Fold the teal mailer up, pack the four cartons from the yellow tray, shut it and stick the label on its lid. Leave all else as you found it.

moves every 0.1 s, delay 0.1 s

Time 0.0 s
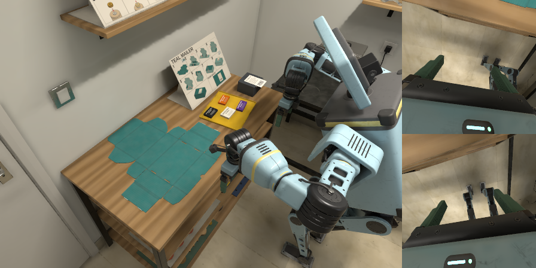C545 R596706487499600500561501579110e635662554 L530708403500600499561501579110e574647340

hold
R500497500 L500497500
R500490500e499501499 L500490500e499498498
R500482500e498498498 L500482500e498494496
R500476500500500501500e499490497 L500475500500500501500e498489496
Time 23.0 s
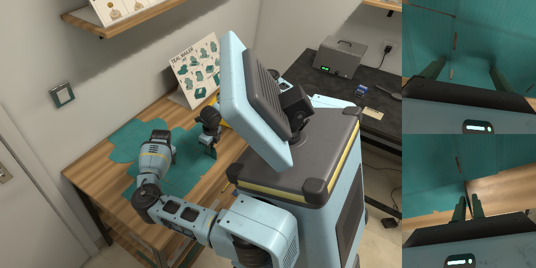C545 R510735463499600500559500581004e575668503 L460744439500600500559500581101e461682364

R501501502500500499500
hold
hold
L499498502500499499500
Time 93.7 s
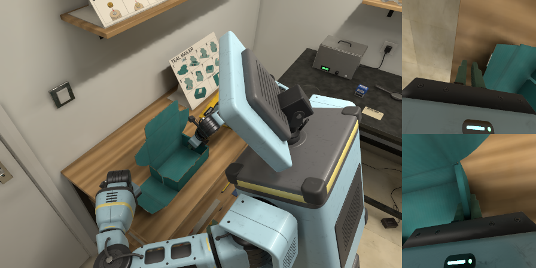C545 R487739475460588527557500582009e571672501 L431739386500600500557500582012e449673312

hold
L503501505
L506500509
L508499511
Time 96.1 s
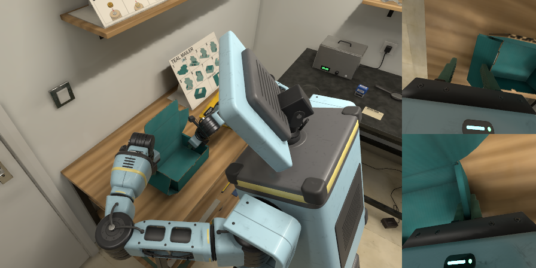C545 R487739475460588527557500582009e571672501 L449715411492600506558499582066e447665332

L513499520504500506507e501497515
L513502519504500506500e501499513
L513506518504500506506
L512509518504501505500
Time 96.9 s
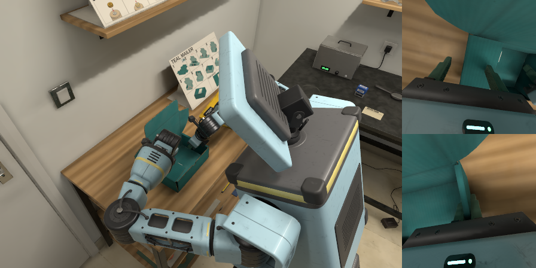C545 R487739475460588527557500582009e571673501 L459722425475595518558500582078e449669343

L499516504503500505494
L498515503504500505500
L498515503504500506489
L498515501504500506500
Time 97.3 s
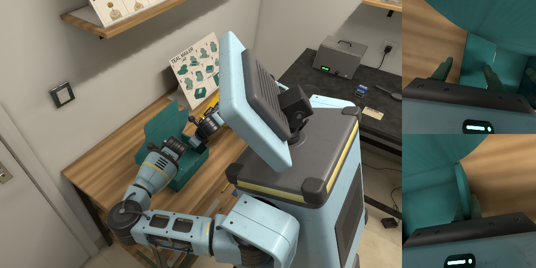C545 R487739475460588527557500582009e571673501 L459728427468592523557499582065e450672343

L497514501504500505483
L496515500502500504500
L493517498500500502468e501504498
L492516497
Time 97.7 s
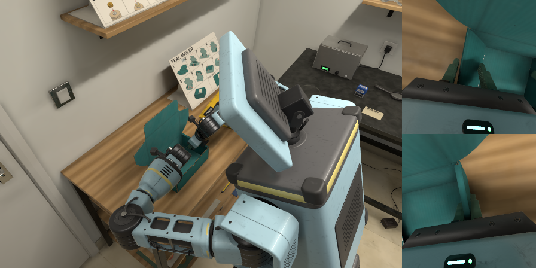C545 R487739474460588527557501582009e571673501 L458734427462588528558499582031e450676341

L492513497499500500487
L494511498496500502500
L494508497493500504500
L494504496492499505500
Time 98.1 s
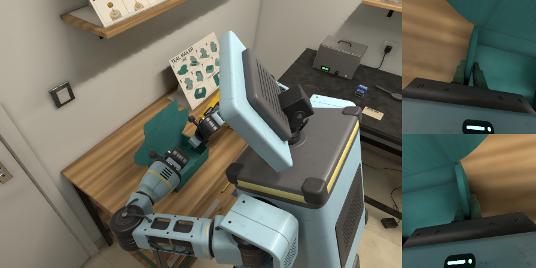C545 R487739475460588527558501582009e571673501 L456737426460588524558504581019e451677342

L494503495492499506500
L495502496494499504500
hold
hold
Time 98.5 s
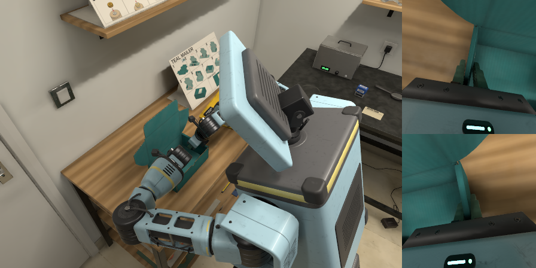C545 R487739474460588527558501582009e571673501 L455738425455588518557512581019e451676346

hold
hold
L497502499
hold
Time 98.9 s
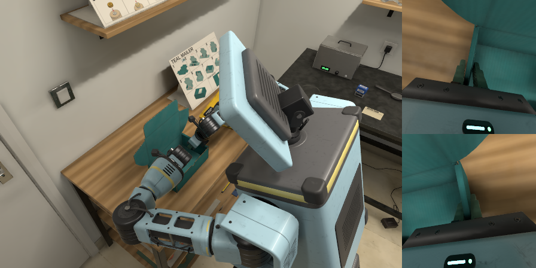C545 R487739474460588527558501582009e571673501 L455738425455588518557513581018e451676346

hold
hold
hold
L498501500
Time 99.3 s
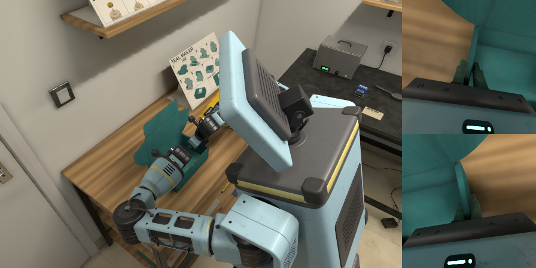C545 R487739474460588527558501582009e571673501 L455738425455588518557513581018e451676346

L499501501499500501497
hold
hold
L499501501499500500497
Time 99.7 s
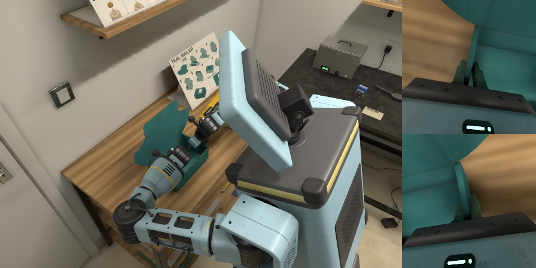C545 R487739474460588528558500582009e571672501 L455738425455587518557513581017e452676346

hold
L499501501499500500497
L499502501
L500506501499500501497
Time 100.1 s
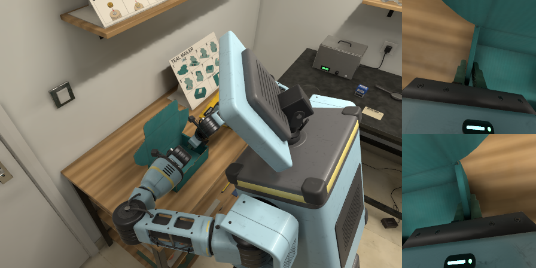C545 R487739475460588528558500582009e571673501 L455738425455588518558512581015e451676345

L500510500
L500515500498499501497
L500519500
L500520501497500500500
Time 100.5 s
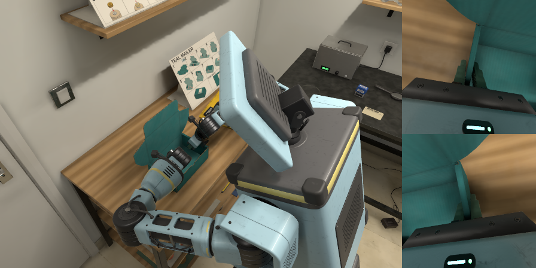C545 R487739475460588528558500582009e571672501 L455740425455587519557511581015e452678345

L501521500
L500520500
L500519501
hold
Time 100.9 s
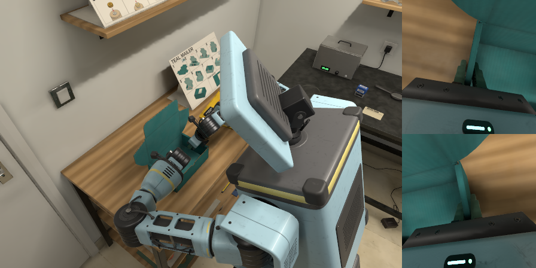C545 R487739475460588528558500582009e571673501 L455741425456588518557511581015e452678345

L500518501
Le502504505
hold
hold
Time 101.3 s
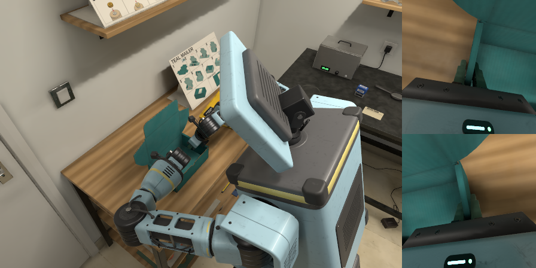C545 R487739475460588528558500582009e571673501 L455741425457588518557512581015e452678346

hold
hold
hold
hold
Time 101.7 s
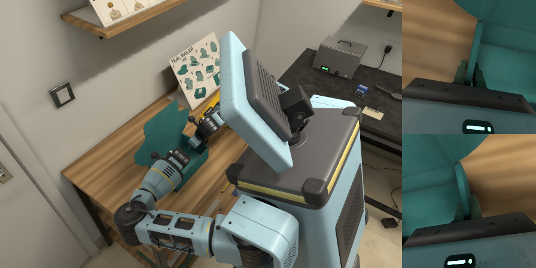C545 R487739475460588528558500582009e571673501 L455741425457588518557512581015e452678346

hold
L500516501499501503510
L500516501499501503506
hold
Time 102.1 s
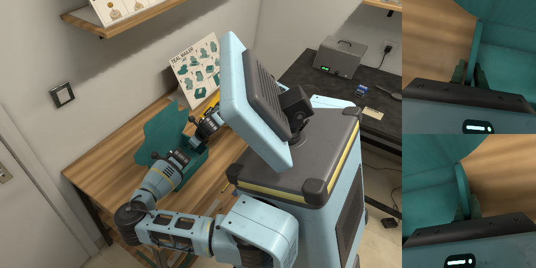C545 R487739475460588528558500582009e571673501 L455742425457589518558512581025e452678346

hold
hold
hold
R501505500499499498521 L499514501500499503509
hold
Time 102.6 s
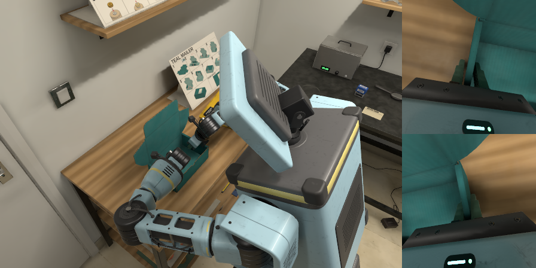C545 R487739475460588528558500582009e571673501 L455742425457589517558512580021e452678346

hold
R500503501500500500500
R500496501 L499507502502499503500
R500475501e500483503 L499487502504499501500
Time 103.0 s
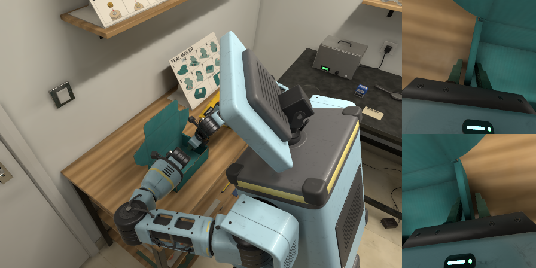C545 R487740474461588527558500582030e571673501 L455742425458589517558512580030e452678346

R499455502500499500500e502472505 L499466502506499500500
R504450503499497498500e507471506 L499449502508499499500
R510460506498494494500e512475507 L501450500506502497500
R516478512497490491500 L500460496501508495500
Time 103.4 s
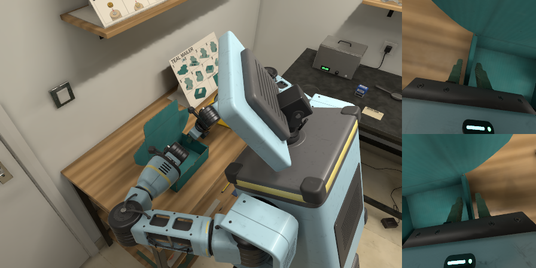C545 R489722475462589525555500584030e574661504 L455726426460588525558503581030e449670341

R520493515496487489500 L499471493496513495500
R522499517496486488500 L499479491494516495500
R523498517496486488500 L500482490494516496500
R523498517496487488500 L500485489494516496500
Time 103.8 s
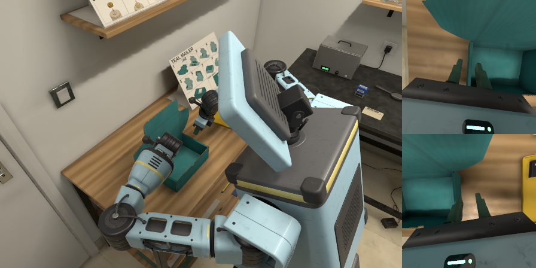C545 R498718482474595514537497593030e583657507 L455714423472592527573502568030e447663334

R523499518496486488500 L499485489493516496500
R522500519496485488500 L499485490493516496500
R520500520497485489503 L499484490493516496500e499486494
R517501522497484491500 L499484490493516496500
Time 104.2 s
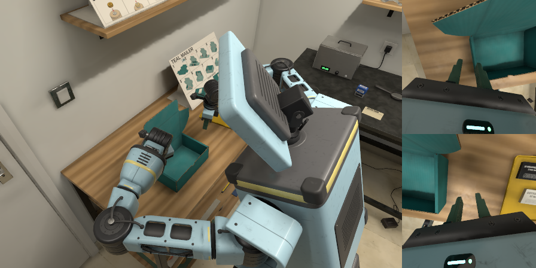C545 R507717490489599504516497599032e589656508 L455707418484596523588503548030e446658331

R515503523498483492500e506497501 L497484490494516496500
R512504525499482494500 L497484492495517496500
R508505527499481496505 L496483493495517497500
R505508527499481498500 L495483496496518498500
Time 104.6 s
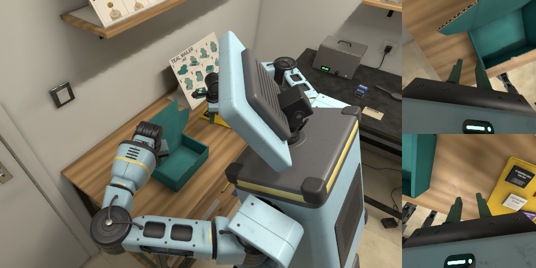C545 R513718500498600500489499599038e591656508 L454699414495598517597501524030e446654329

R503508528500481499504 L494482498497518498500
R502508528501481500500 L493482499498518498500
R501509528500481500503 L492482501500518499500
R501509528500482500500 L491482503500517499500
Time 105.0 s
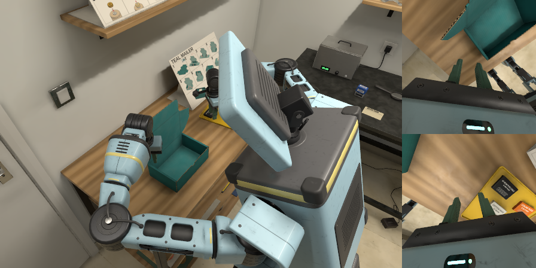C545 R515721513500600500462500592045e592658509 L451691413502599514600498497030e447651330

R501509528500481500503 L491482504501517499500
R501509528500481500500e496501499 L491482505501518499500
R501508528500481500504 L489485506501518500504
R501507529501481500500 L487488509502518500500
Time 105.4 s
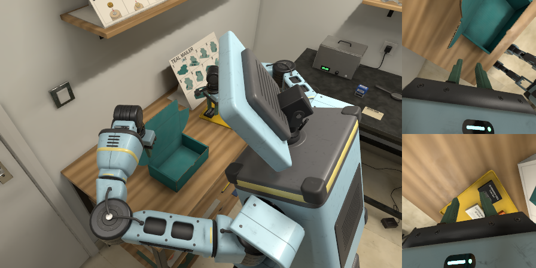C545 R515725523500600499440501580048e590659508 L448684415507599515596497474030e447649333

R502509528500481500503 L484494512503518500513
R501509528500481501500 L478503519503517500500e503500519
R501508524500484501500 L478509521504515501500e503501520
R501504514500491500500 L487507513502509501500
